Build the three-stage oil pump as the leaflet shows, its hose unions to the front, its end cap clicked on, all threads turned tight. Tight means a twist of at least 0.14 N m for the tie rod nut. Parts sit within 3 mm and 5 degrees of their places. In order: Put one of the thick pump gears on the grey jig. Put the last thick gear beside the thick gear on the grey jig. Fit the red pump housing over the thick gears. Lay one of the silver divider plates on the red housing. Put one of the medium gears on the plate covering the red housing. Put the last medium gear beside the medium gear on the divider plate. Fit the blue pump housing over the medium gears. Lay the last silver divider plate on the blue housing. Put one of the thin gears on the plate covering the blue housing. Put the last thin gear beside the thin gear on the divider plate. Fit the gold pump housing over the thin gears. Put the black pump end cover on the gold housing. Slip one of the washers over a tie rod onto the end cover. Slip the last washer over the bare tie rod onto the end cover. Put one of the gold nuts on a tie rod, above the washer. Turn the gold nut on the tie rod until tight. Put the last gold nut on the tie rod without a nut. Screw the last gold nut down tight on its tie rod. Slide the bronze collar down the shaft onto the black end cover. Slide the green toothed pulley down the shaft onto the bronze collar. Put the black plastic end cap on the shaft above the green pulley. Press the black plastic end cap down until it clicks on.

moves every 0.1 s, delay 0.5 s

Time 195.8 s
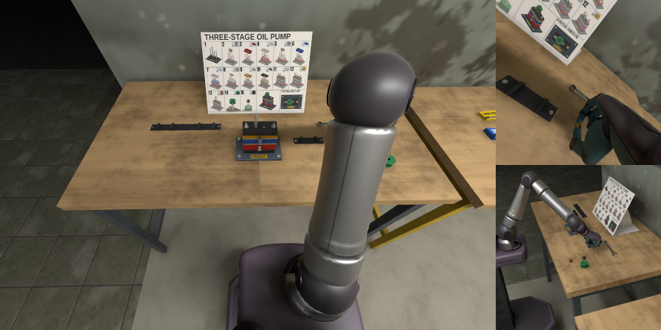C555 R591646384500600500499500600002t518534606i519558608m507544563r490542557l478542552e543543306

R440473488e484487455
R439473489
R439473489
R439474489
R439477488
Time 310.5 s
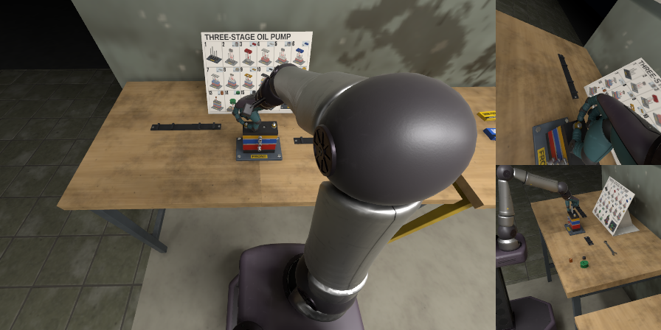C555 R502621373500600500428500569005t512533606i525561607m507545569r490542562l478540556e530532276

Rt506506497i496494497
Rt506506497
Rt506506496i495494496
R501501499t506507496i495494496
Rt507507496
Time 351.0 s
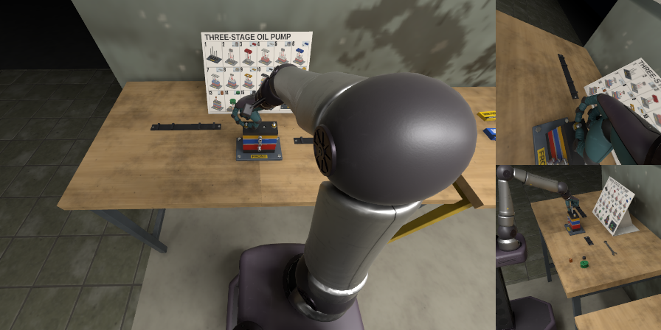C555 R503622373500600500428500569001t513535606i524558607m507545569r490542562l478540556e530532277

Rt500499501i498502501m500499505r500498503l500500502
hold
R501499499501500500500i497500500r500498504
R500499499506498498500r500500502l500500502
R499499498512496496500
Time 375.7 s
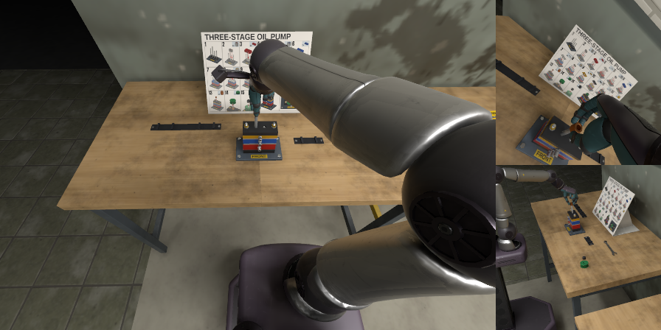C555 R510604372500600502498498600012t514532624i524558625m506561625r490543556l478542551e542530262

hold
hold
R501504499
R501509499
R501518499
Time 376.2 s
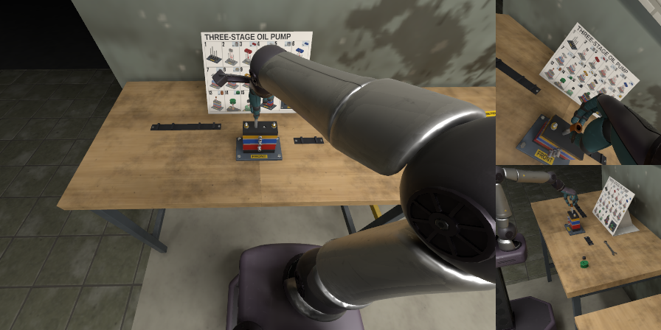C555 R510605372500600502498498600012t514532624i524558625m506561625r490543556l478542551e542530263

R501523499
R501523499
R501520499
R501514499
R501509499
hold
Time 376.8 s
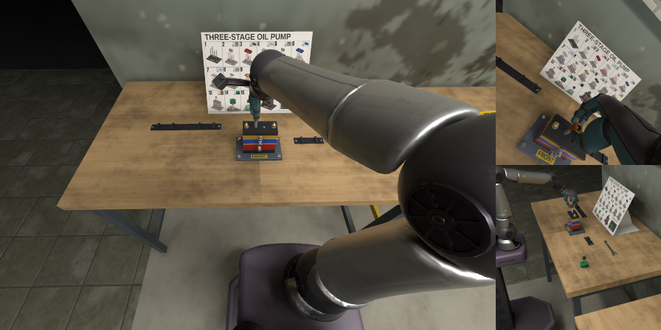C555 R510609372500600502498498600012t514532624i524558625m506561625r490543556l478542551e542530265

hold
hold
Rt500505499i500499500m500496498
Rt500502500m500499500
Rt500499500i500501500m500501500
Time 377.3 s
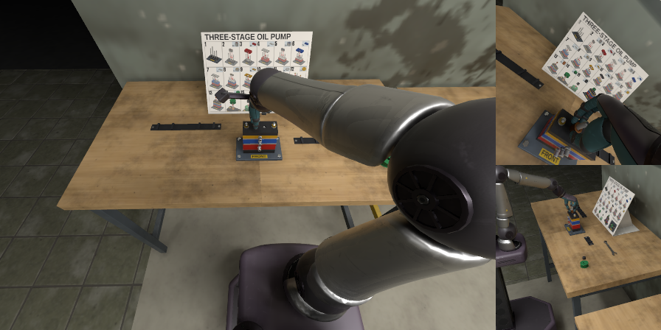C555 R510617372500600502498498600012t515532624i524558625m506561625r490543556l478542551e541530267

Rt500497500i500503500m500503500
Rt500495500i500505500m500505500
Rt500483500i500519500m500517500r500498504l500498504
Rt501478500i500524500m500522500r500499503l500499503
Rr500498507l501498506
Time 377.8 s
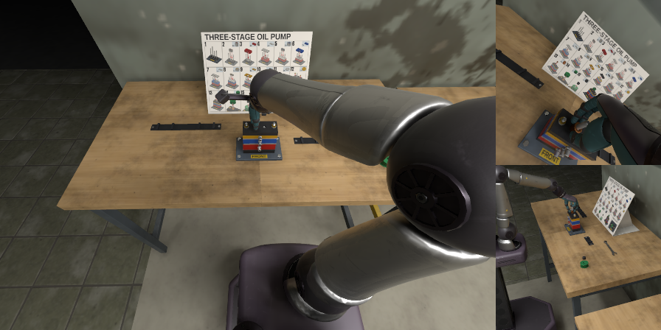C555 R510617372500600502498498600013t514532624i524559625m506562625r490543556l478542551e541530267

Rr500500504
Rt500497500r500500504l500500503
Rr500500502l500500502
Rr500500502l500500502
hold
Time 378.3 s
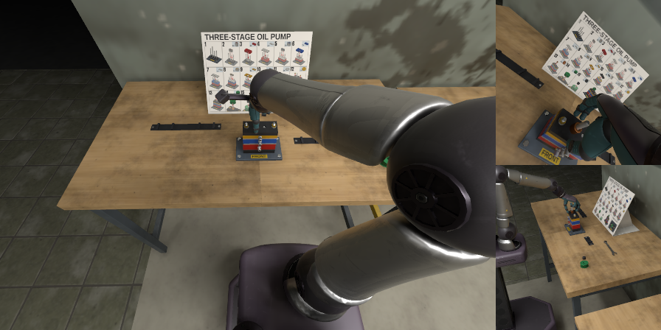C555 R510617372500600502498498600060t515509624i524584625m506585625r490541561l479540556e541530267

Rr500499501
R501497499r500499501
R501485499
R503471499r500500501
R512458497
R525456495
R543467493
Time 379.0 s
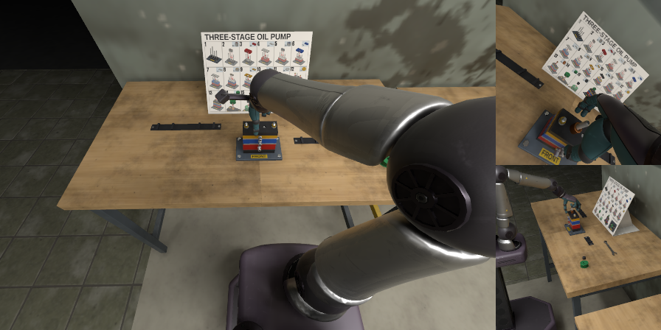C555 R510617372500600502498498600063t515508625i524585625m506586625r490540565l478539559e541530267

R558483492
R567498491
R570505490
R569510490
R569512490
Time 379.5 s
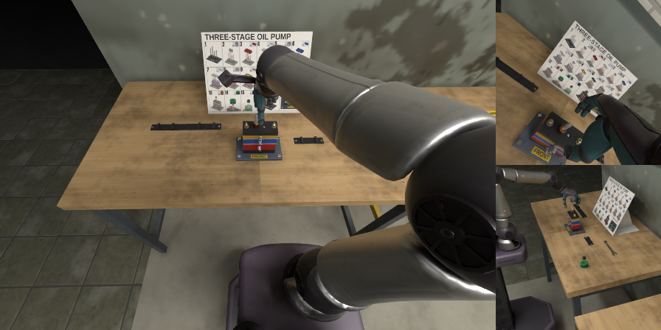C555 R519601371500600502498498600063t515508625i524585625m506586625r490540566l479539559e542530259

R568515490
R568517490
R568518490
R568518491
R568517491
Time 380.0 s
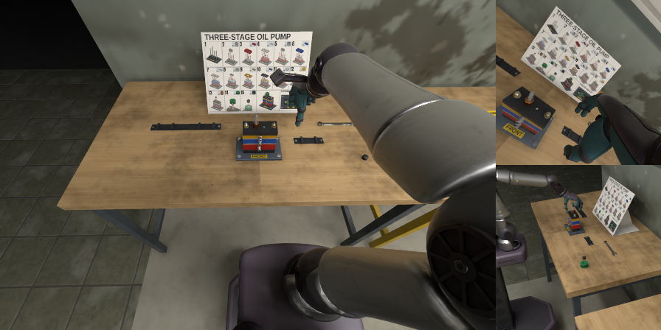C555 R545604367500600502498498600063t515508625i524585625m506586625r490540566l479539559e542530254

R568517491
R568517490
R568518490
R567518490
R567518490
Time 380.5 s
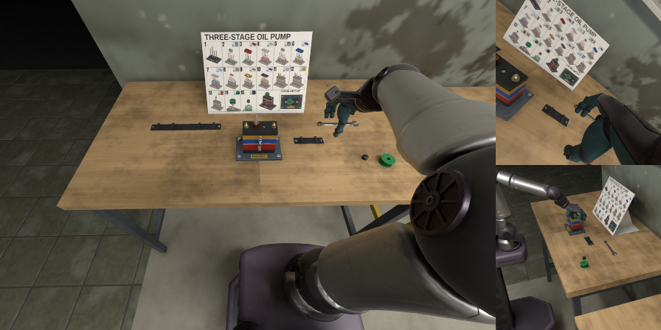C555 R574611363499600502498498600063t515508625i524585625m506586625r490540566l479539559e542530260

R567517490
R567518490
R562524491
R555530492
R536530494e527516525
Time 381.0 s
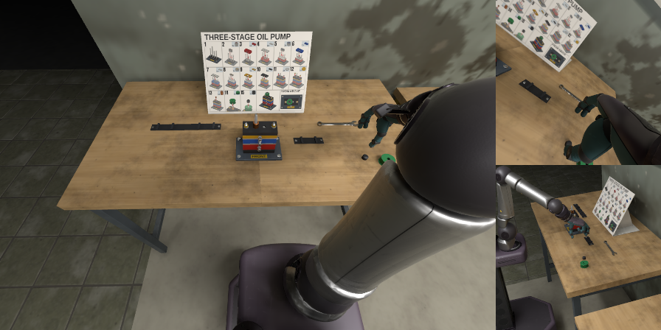C555 R606620359499600502498498600063t515508625i524585625m506586625r490540566l479539559e548532277

R518524496
R504514498
hold
hold
hold
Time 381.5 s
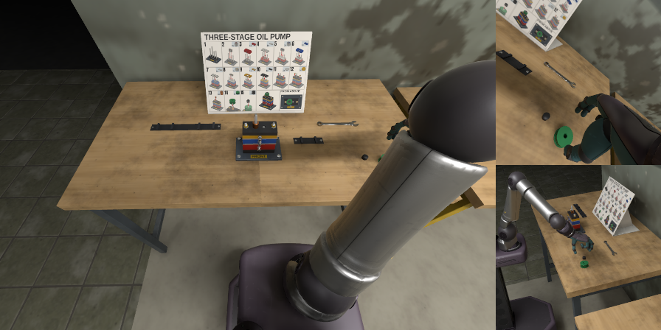C555 R629630356499600502498498600063t515508625i524585625m506586625r490540566l479539559e563539292

hold
hold
hold
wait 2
R498499500
hold
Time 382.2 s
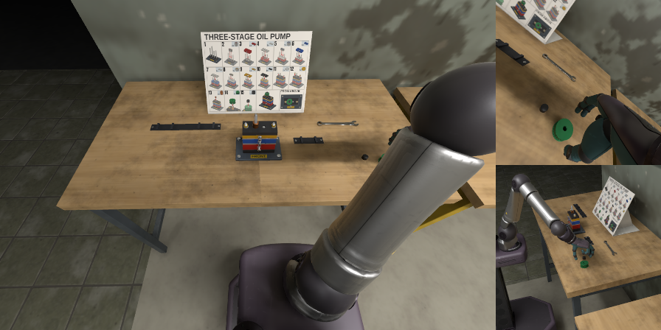C555 R630633356500600502498498600063t515508625i524585625m506586625r490540566l479539559e564540294

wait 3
R498506500
R496514501501501500500
R496525502
R496530502
R498527501
R499520500
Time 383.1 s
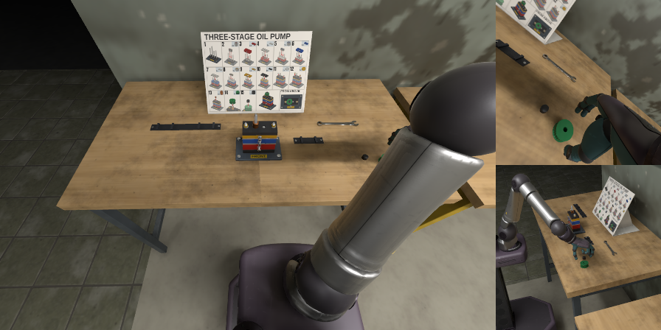C555 R629634356500600502498498600063t515508625i524585625m506586625r490540566l479539559e564540294

R499511499
hold
hold
R500499499
hold
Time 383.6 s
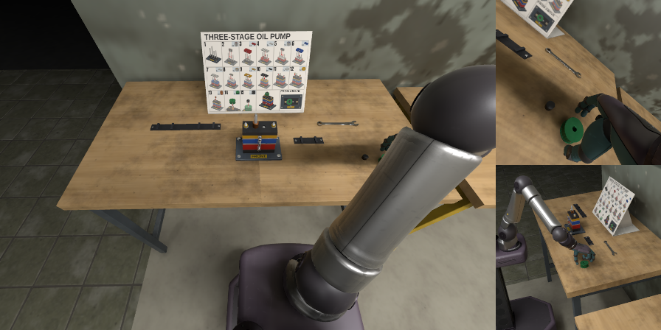C555 R628645357500600503499497600063t515508625i524585625m506586625r490540566l479539559e568542297

hold
Rt500511500i500488500m500488500
hold
Rt500511500i500488500m500488500
Rt500504500
Rt500501500i500499500m500499500
Rt501508498i499497499m500497498r500500498l500500499
Rt501515497i499494499m500494498r500500497l501500497
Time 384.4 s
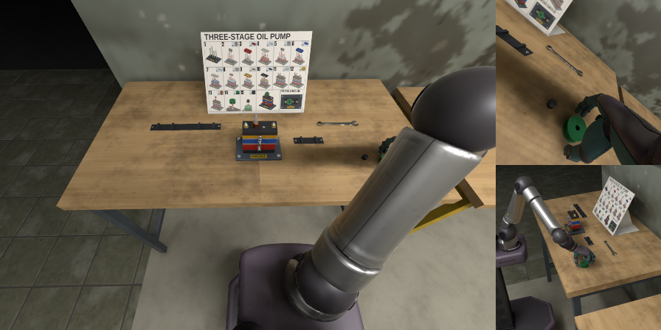C555 R628646357500600503499497600052t515513625i524579626m506580625r490540566l479539559e568543297

Rt501517497i499493499m500493498
Rt501517497i499490498m500491498r500500497
Rt501517497m500490498r500500497l501500498
Rl500500498
Rr500500497l500500498
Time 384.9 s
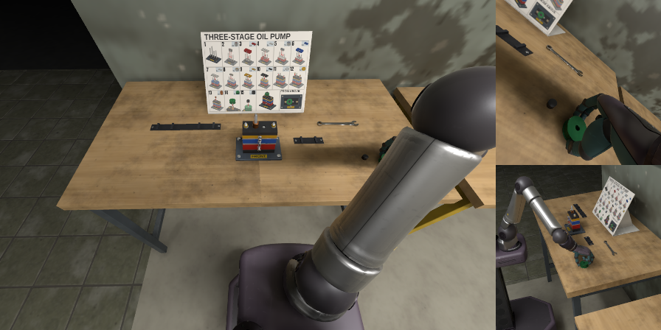C555 R628646357500600503499497600041t515517624i524573625m506574625r490540565l478539559e568543297

Rl500500498
Rr500500497l500501498
R499496499
R499490499
R499481499r499501499l500501498
R498471500
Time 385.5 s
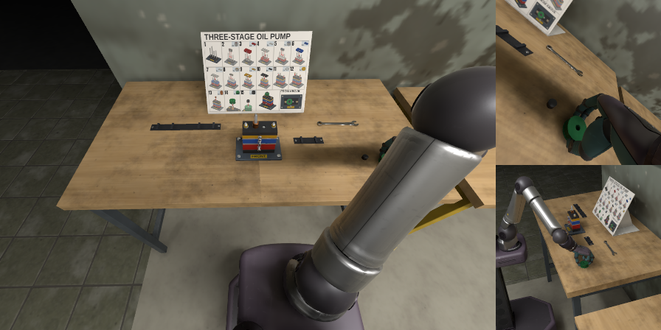C555 R628646357500600503499497600039t515518624i524572625m506573625r491540559l479540554e568543297

R489464501
R474459502r500501499l500501499
R458461504
R447467505
R442473506r500502499
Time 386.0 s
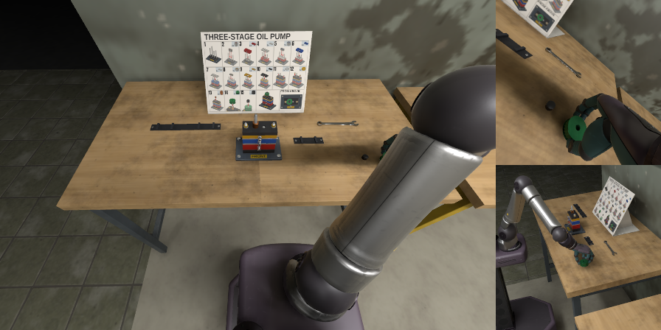C555 R628641357500600503499497600039t515518624i524572625m506573625r490541557l478541551e566541295

R439477507
R439477507
R439478507
R439477507
R439477507
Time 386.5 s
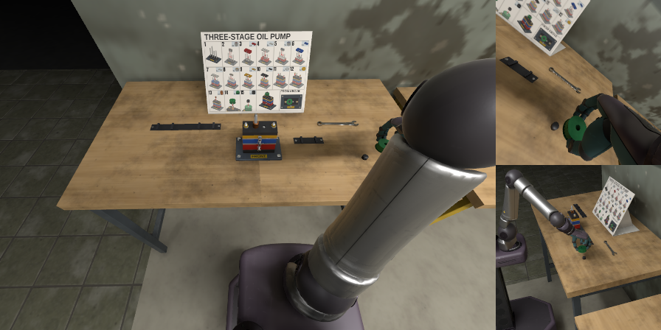C555 R611626359500600503499497600039t515518624i524572625m506573625r490542556l478542551e553534284

R439477507
R439477507
R440477507
R440477507
R440477507
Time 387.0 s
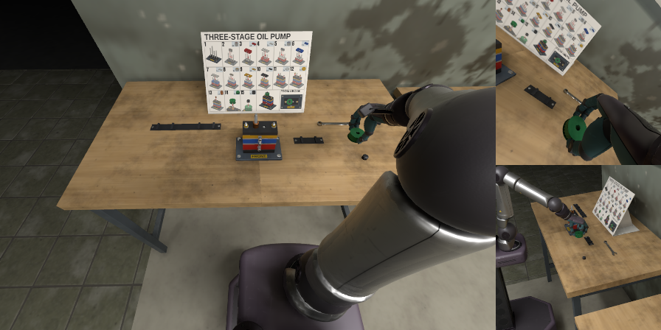C555 R585616363500600503499497600039t515518624i524572625m506573625r490543556l478542550e543530267

R439478507
R439479507
R438483507
R437488507
R436495507
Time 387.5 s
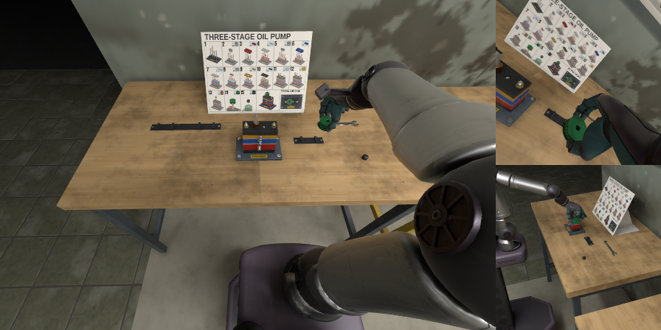C555 R558607366500600503499497600039t515518624i524572625m506573625r490543556l478542550e542530255

R436499508
R436502508
R445502506
R462502504
R480500502
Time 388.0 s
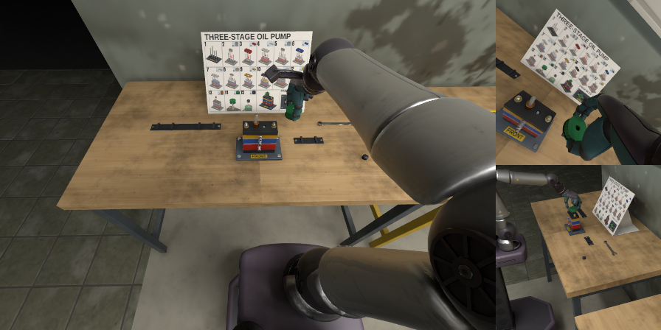C555 R531600370500600503499497600039t515518624i524572625m506573625r490543556l478542550e542530254

hold
R499499499
hold
hold
hold
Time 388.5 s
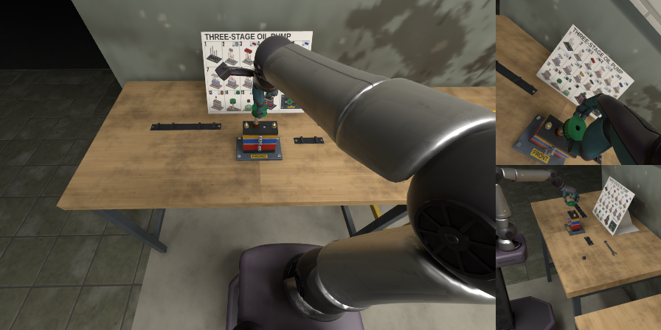C555 R510601372500600503499497600039t515518624i524572625m506573625r490543556l478542550e542530261

hold
hold
hold
hold
R502499499
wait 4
R501500500500499500500
R500502500
R500503500
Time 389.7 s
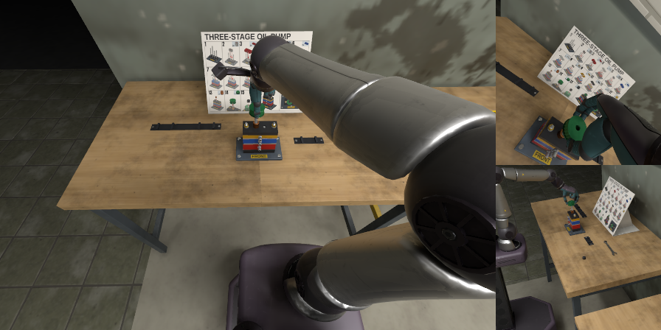C555 R510601372500600503499497600039t515518624i524572625m506573625r490543556l478542550e542530262

R501504500
R501505500
R501505499
R501505499
R501505499
hold
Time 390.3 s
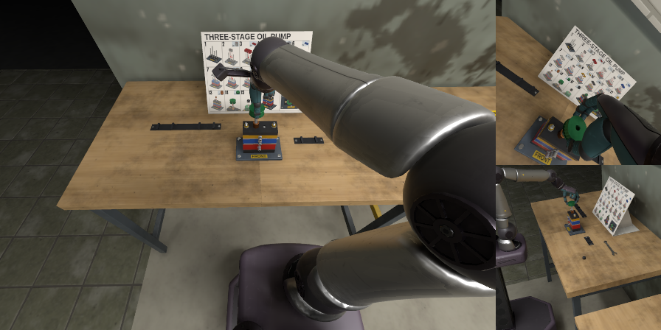C555 R510602373500600503498497600039t515518624i524572625m506573625r490543556l478542550e542530262

hold
hold
R501499499
hold
R501500499
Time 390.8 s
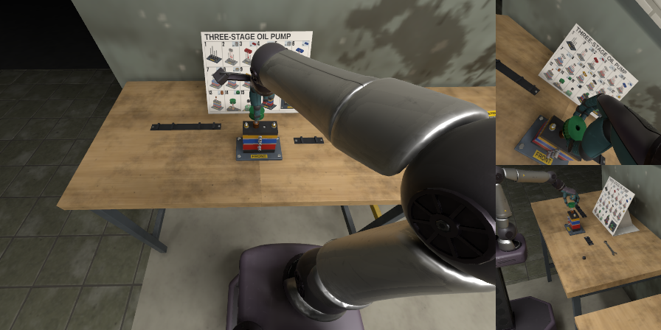C555 R510605373500600503498497600039t515518624i524572625m506573625r490543556l478542550e542530263

R501504499
R501508499
R501513499
R501515499
R501513499
R501509499
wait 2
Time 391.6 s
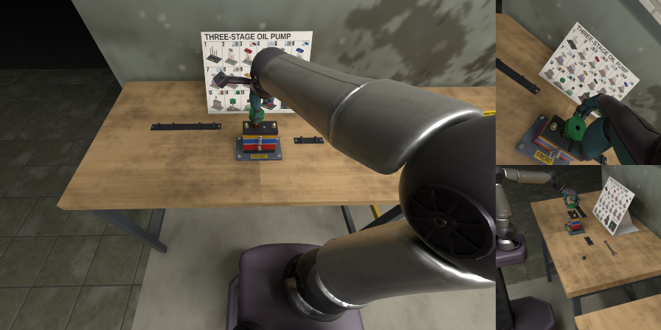C555 R510607373500600503498497600039t515518624i524572625m506573625r490543556l478542550e542530264

hold
Rt500509499i500496500m500495499
Rt500499500i500499500m500499500
Rt500498500i500502500m500502500
Rt500496500i500504500m500504500
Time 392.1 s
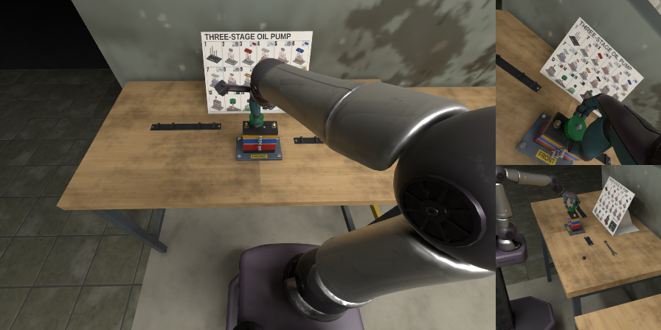C555 R510611373500600503498497600040t515517624i524573626m506573626r490543556l478542550e542530265

Rt500491500i500511500m500511500r500499502l500499501
Rt500492500r500496504l501498505
Rt500496500m500506500r500499505l500498504
Rr500499503l501498506
Rt500501500r500501505
Rl501499504
R501492499
R502480499r500500502
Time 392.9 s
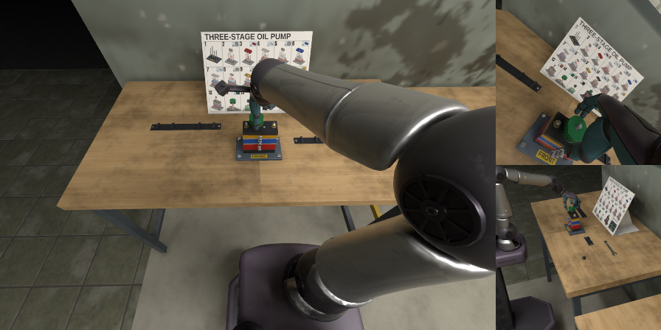C555 R510611373500600503498497600060t515508624i524583626m506584626r490540559l478540554e541530265

R512471498
R529471496r500499501
R547479495r500499501
R559489493
R564499493
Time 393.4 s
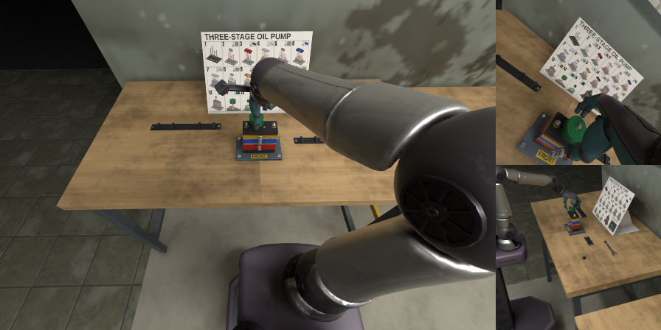C555 R510609373500600503498497600059t515509624i524584625m506584626r490541564l479539559e542530264

R565505493
R564511493
R563515493
R562518493
R562520493
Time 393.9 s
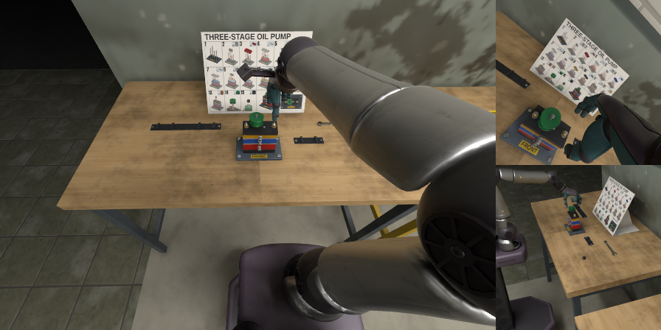C555 R528601371500600503498497600059t515509624i524584625m506584626r490540566l479539559e542530256

R562520493
R562521493
R562520493
R562521493500500499500
R561520493
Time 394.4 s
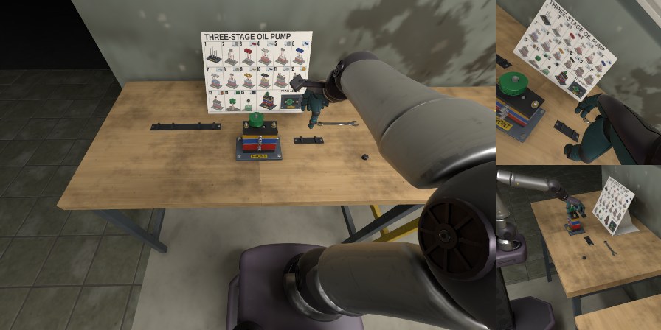C555 R555608368499600503498497600059t515509624i524584625m506584626r490540566l479539559e542530257

R561521493
R561520493
R562520493
R559524493
R553531494e526512539
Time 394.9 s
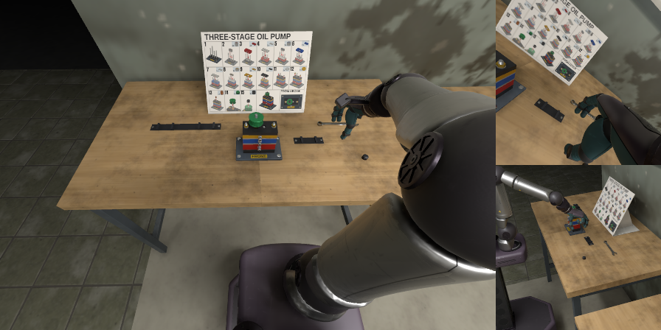C555 R582617365500600503498497600059t515509624i524584625m506584626r490540566l479539559e543530268

R540533495
R523528497
R508518498
R501509499
hold
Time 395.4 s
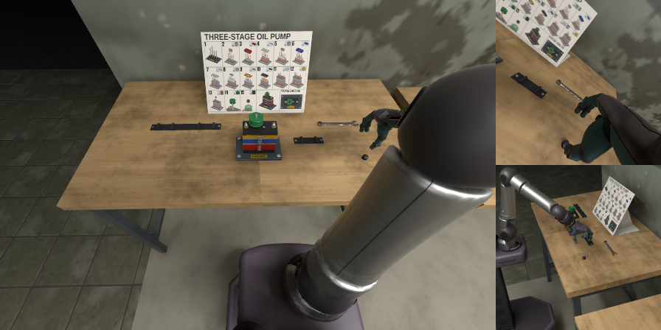C555 R607627363500600503498497600059t515509624i524584625m506584626r490540566l479539559e553534283

hold
hold
hold
hold
hold
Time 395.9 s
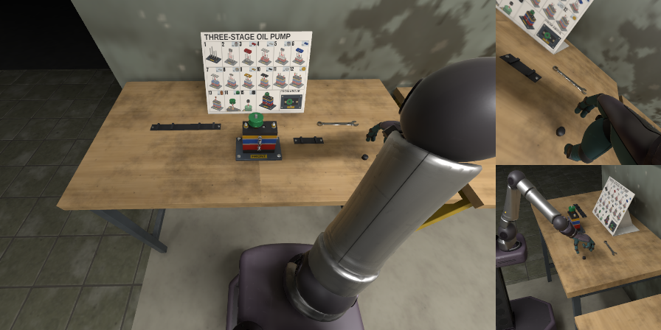C555 R613635362500600503498497600059t515509624i524584625m506584626r490540566l479539559e557537290

hold
hold
R498499499
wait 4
R498506498t500505500i499495500m500495500
R495514498
R494525498t500505500i500495500m500495500
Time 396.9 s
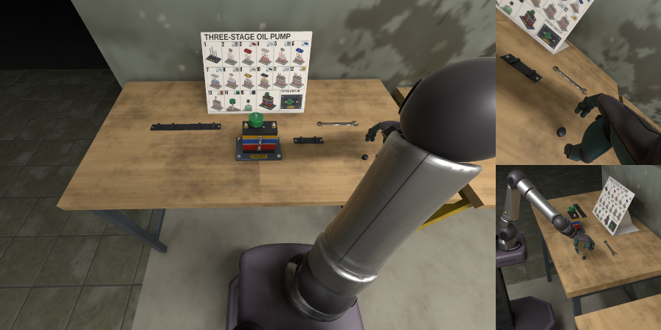C555 R612635362500600503498497600059t515509624i524584625m506584626r490540566l479539559e557536289

R495530498t500504500i500495500m500495500
R497528498t500504500
R498520499t500504500m500497499
R499510499t500502500m500499500
hold
R500500499
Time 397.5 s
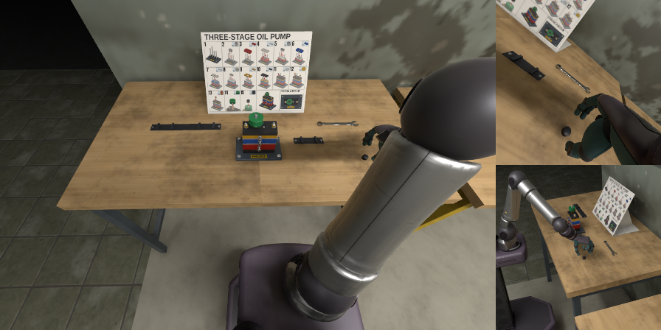C555 R611643362500600503498497600046t515515624i524577626m506577626r490540566l479539559e559537291

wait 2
Rt500511500i500488500m500487500
Rt500512500
Rt500512500i500487500m500487500
Rt500512500
Rt500504500i500494500m500494500
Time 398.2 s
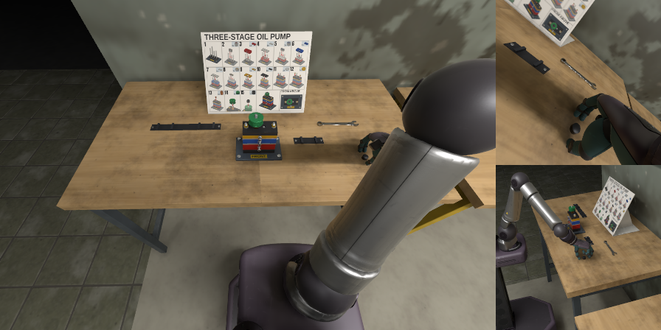C555 R610647362500600503498497600042t515518624i524575626m506575626r490540566l479539559e561539293

Rm500498499
Rt500504498i500497499m500496498
Rt501509497i499497498m500495497r500500498l500501498
Rt501513496i499496498m500494497r500500497l501500497
Rl501500497
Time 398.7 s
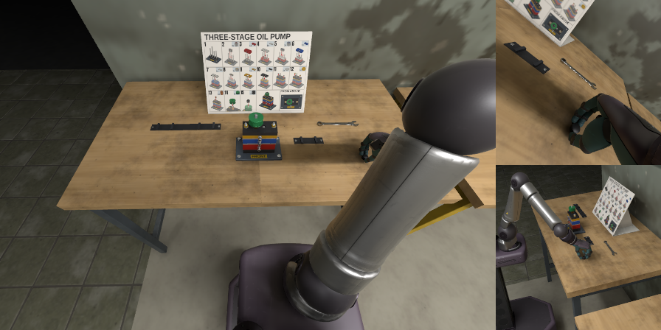C555 R611647362500600502498498600015t515531625i524561626m506561626r490540566l479539559e561539293

Ri499495499m500494498r500500497l501500497
Rr500500497
Rl500500498
Rm499493497r500500497l500500498
hold
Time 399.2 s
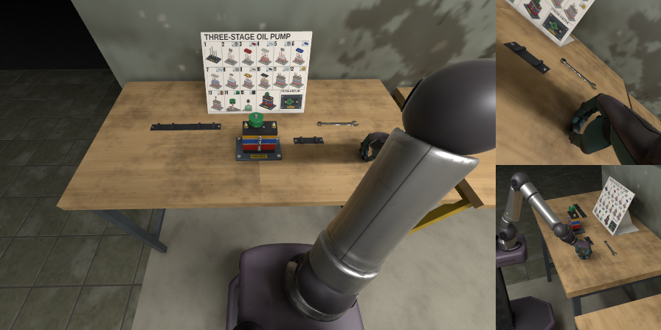C555 R610647362500600503498497600013t515532624i524559625m506560625r490540563l479539557e561539293

hold
R500494499r499501498l500501499
R500487499
R499475499
R494466500r500501499l500501499
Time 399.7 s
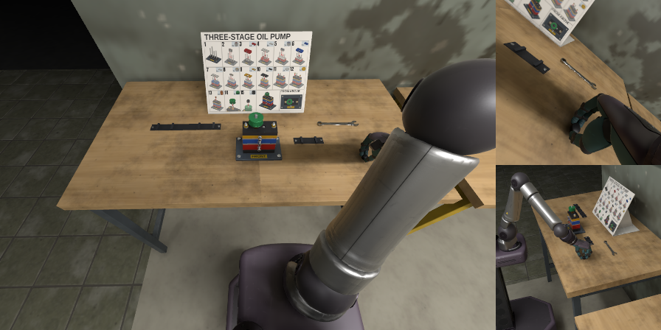C555 R610647362500600503498497600012t515532624i523559625m506560626r491540559l479539553e561539293

R480459501
R465457503
R450460504t500511497r500501499l500501499
R442466505
R439470505
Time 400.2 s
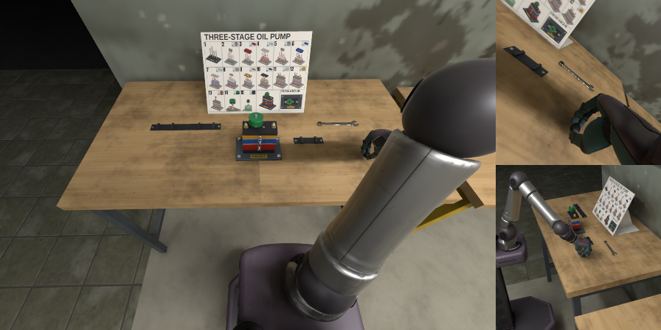C555 R610641362500600503498497600012t515532624i523559625m506559625r490541557l479540552e558537290

R437472505
R437473505
R437472506500500501500
R438472506
R438472506
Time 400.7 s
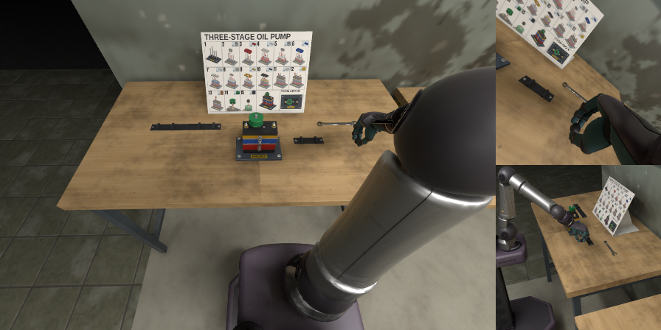C555 R590625364500600503498497600012t515532624i523559625m506559625r490542556l478542551e546531275

R438472506
R438473506
R437475506
R436478506
R434485506
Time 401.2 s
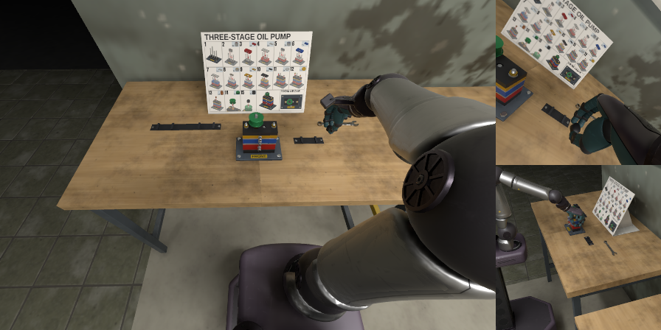C555 R563613367500600503498497600012t515532624i523559625m506559625r490542556l478542551e542530259

R433492506
R433499506
R436501506
R451502505
R469501503
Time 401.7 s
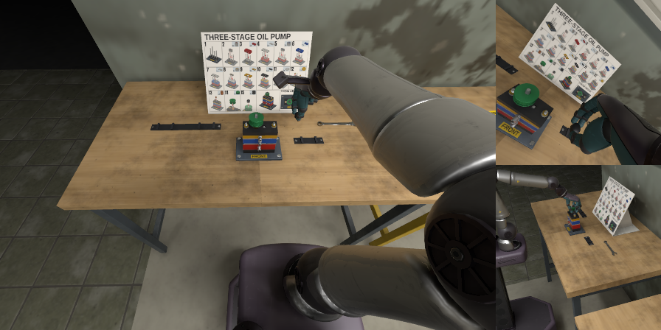C555 R536603370500600503498497600012t515532624i523559625m506559625r490542556l478542551e542530255

R487500501
hold
hold
R501500499
hold
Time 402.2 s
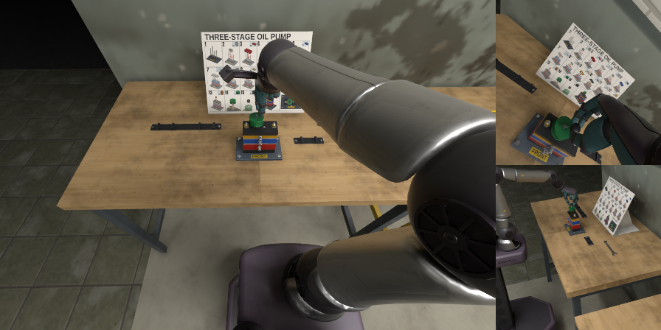C555 R511603372500600502498498600012t515532624i523559625m506559625r490542556l478542551e542530262

hold
hold
hold
hold
R502499499
R503500499
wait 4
